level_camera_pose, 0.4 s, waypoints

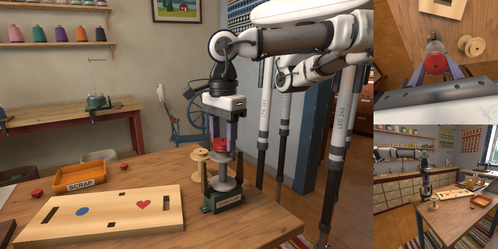R 81 198 468, 1 100 1, -48 -1 88, 53. Base. Camera 385, -2 30 95, 100 5 0
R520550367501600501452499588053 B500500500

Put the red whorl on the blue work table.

R520549367501600501401501515043
